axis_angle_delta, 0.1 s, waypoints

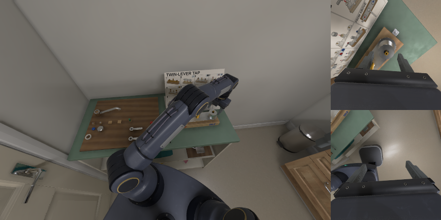R 331 -351 1286, 0 0 -100, 0 -100 0, 110. L 609 -52 983, 0 0 -100, -41 -91 0, 66. Base. Head 25 52. Camera 41 30 1584, 56 27 -78, 43 -90 0

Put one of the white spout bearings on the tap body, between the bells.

right position: 0.0 0.0 0.0; rotation: -0.67 -0.74 -0.01 0.1
left position: -4.0 4.3 2.3; rotation: 0.81 0.51 -0.29 0.5; gripper: 5.4
base: 0.0 0.0 0.0
head: -0.2 0.0
